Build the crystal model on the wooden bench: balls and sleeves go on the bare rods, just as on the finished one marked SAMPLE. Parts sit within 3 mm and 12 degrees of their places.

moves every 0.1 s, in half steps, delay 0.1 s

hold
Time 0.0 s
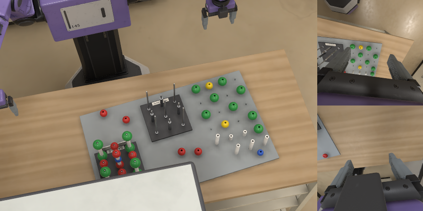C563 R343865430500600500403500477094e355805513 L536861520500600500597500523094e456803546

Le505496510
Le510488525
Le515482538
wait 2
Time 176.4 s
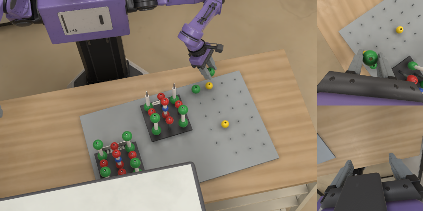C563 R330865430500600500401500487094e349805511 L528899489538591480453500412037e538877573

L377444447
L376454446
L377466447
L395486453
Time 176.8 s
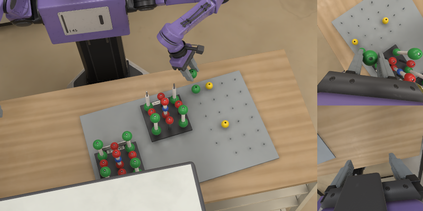C563 R329865430500600500401500487094e349805511 L510889481538590481453501412037e538856558

L419506465
L451514479
hold
hold
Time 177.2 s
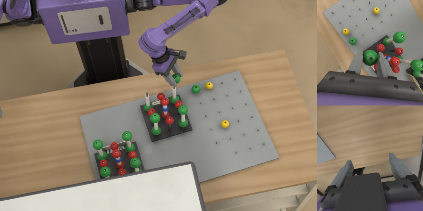C563 R329865430500600500401500487094e349805511 L496888475538590481453501412037e533845546

hold
hold
hold
L500502497
L500506497
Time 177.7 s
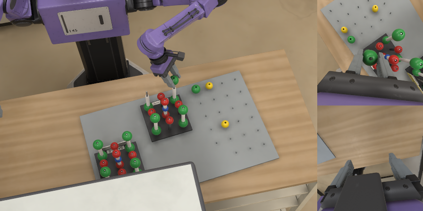C563 R329865430500600500401500487094e349805511 L495889475537591480453500412037e533845545

L501514498
L500524500
L500534500
L500540500
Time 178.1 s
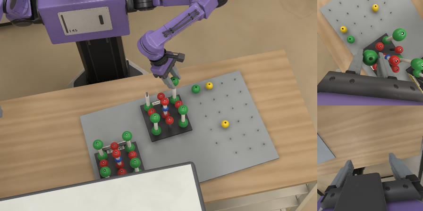C563 R329865430500600500401500487094e349805511 L495891474537591480453500412037e533846545

L500540500
L499536502
L499524502
hold
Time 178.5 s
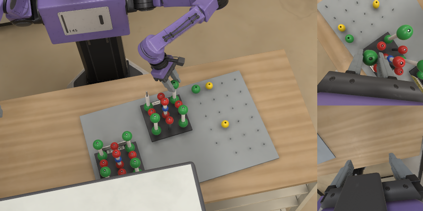C563 R329865430500600500401500487094e349805511 L495897474537591480453500412037e534848544

hold
hold
hold
L500500500500500500510
hold
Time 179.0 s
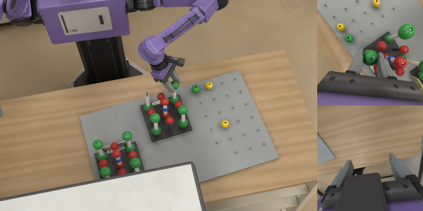C563 R330865430500600500401500487094e349805511 L495898474537591480453500412037e534848544

hold
hold
L500488500
L500464500
L506438505
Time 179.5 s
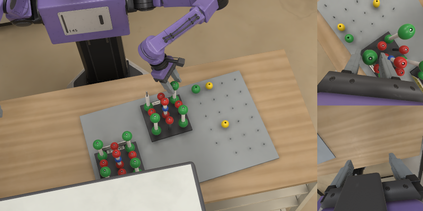C563 R329865430500600500401500487094e349805511 L495897474537591480453500412047e534848544

L521418515502500504500
L545432530504500508503
L572468548507500515500
L589514558508500516500
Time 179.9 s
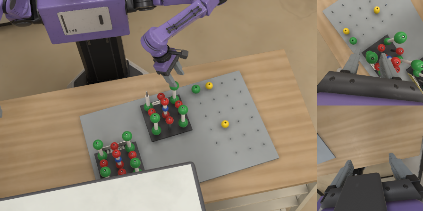C563 R329865430500600500401500487094e349805511 L498886477535592481453500412050e534847548

L594554561510500517500
L581584555509500514500
L563606543509500511500
L542622528
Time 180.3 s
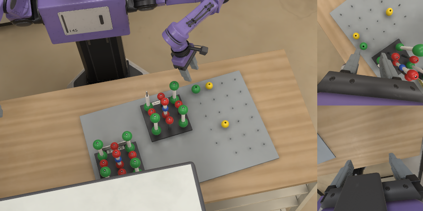C563 R330865430500600500401500487094e349805511 L512894486526595485453499412050e539861562

L523630517
L511624508502500501500
L502606504
L499576502
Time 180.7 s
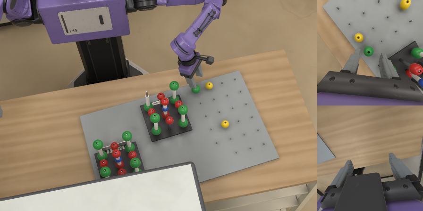C563 R329865430500600500401500487094e349805511 L516913488524596487453500412050e539874569

L499544502
hold
L500506500
hold
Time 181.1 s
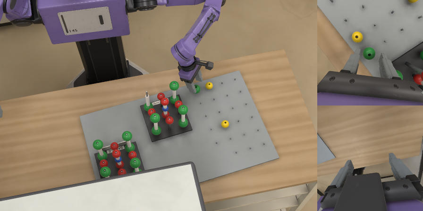C563 R329865430500600500401500487094e349805511 L516921488524596487453500412050e538877571

hold
hold
L502522501
L504544501
L504556501
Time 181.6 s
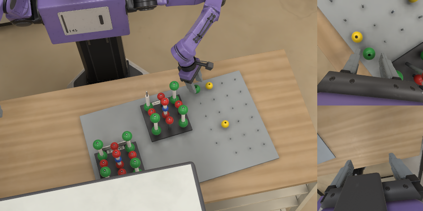C563 R329865430500600500401500487094e349805511 L516922488524596487453500412050e538877571

L503552500
L500534500
hold
hold
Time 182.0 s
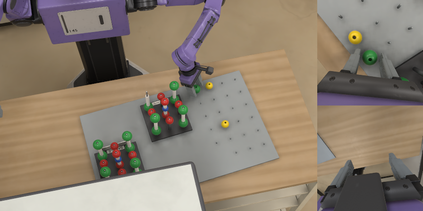C563 R330865430500600500401500487094e349805511 L517930488524596487453500412050e538878572

L500502500
hold
L500502500500500500478
hold
hold
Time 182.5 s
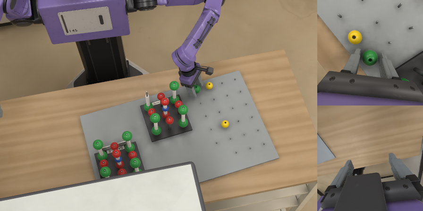C563 R329865430500600500401500487094e349805511 L517930488524596487453500412037e538878572

hold
L500484500
L500458500
L500424500
L500394500
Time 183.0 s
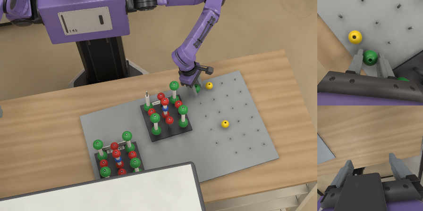C563 R330865430500600500401500487094e349805511 L517928488524596487453500412037e538878572

L499372502
L497362500
L485362494500506500500
L466368485500516500500
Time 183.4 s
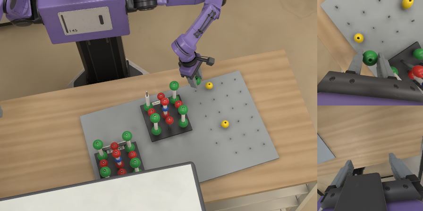C563 R329865430500600500401500487094e349805511 L517911488524596487453500412037e538875570

L440382474500526500500
L420400464500536500500
L405422457500544500500
L397440454500548500500
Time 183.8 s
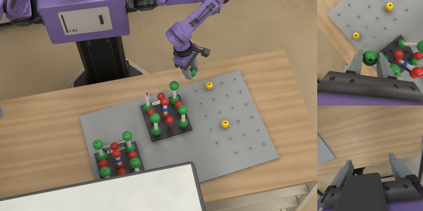C563 R330865430500600500401500487094e349805511 L510892485523596484444500417037e539863563

L394456452499550502500
L392468451499550502500
L392478451499550502500
L392488451499550502500
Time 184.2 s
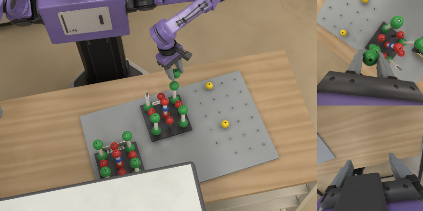C563 R329865430500600500401500487094e349805511 L494883478519596479425501434037e536848553

L392498451499550502500
L392512451500548503500
L405526457500544503500
L428542467500534503500
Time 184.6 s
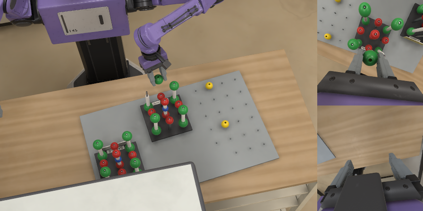C563 R329865430500600500401500487094e349805511 L478882471513596475410501456037e530840542

L454542479499522502500
L477532491
hold
hold
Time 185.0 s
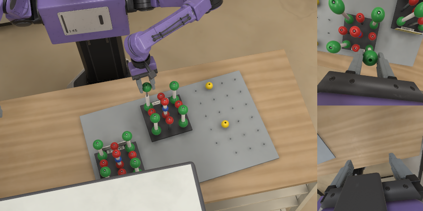C563 R329865430500600500401500487094e349805511 L468888466509596474405501470037e527839535

hold
hold
L501504498
L501506496
L501514496e503514492
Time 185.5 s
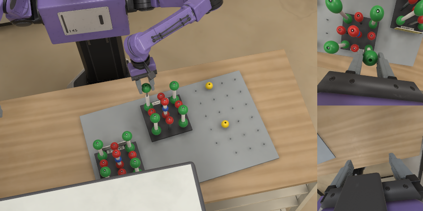C563 R329865430500600500401500487094e349805511 L468889466508596474404500471037e527839535

L500522497e505516494
L500534500
L499540502
L499540502
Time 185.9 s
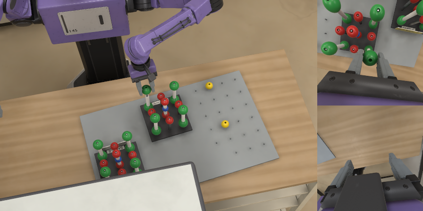C563 R329865430500600500401500487094e349805511 L468892466508596474404500471037e528841534

L499536502
L499526502
hold
hold
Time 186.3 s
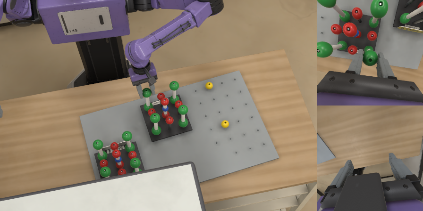C563 R329865430500600500401500487094e349805511 L468898466508596474404500471037e528843534

hold
hold
L500500500500500500510
hold
hold
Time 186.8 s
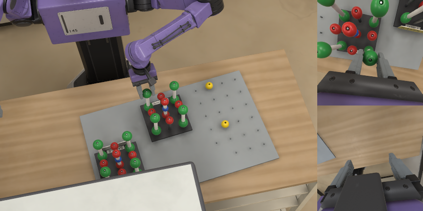C563 R329865430500600500401500487094e349805511 L468898466508596474404500471042e528843534

hold
L500486500
L500464500
L509436504
L525414513
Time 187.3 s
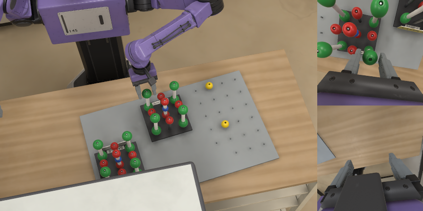C563 R329865430500600500401500487094e349805511 L468897466508596474404500471047e528843534

L548406525
L573410536
L591422545
L602436550
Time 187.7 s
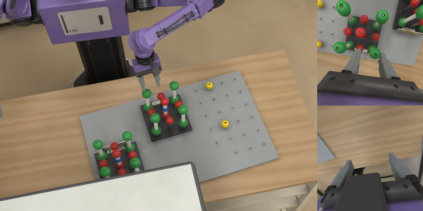C563 R329865430500600500401500487094e349805511 L473883469508596473404500471047e530841540

L610448553
L613456556
L615464557
L615474557
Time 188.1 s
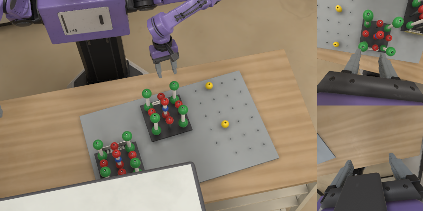C563 R329865430500600500401500487094e349805511 L490874476508596473404500471047e535847554

L605486550
L586502541
L560510529
hold
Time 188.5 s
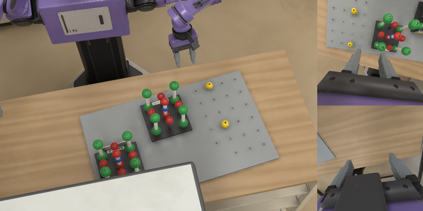C563 R330865430500600500401500487094e349805511 L506871484507596473404499471047e538858563

L514506508
hold
L502502501
hold
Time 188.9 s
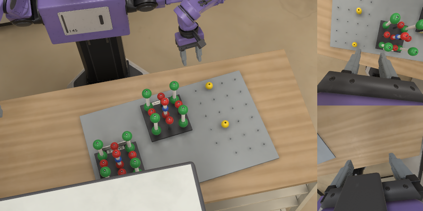C563 R329865430500600500401500487094e349805511 L511872486508596473404500471047e539863565

hold
hold
hold
hold
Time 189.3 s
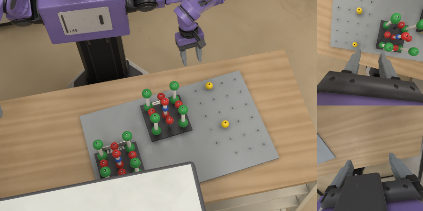C563 R329865430500600500401500487094e349805511 L511872486508596473404500471047e539863565

hold
hold
hold
hold
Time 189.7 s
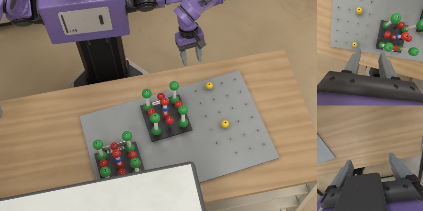C563 R329865430500600500401500487094e349805511 L511872486508596474404500471047e539863565

done
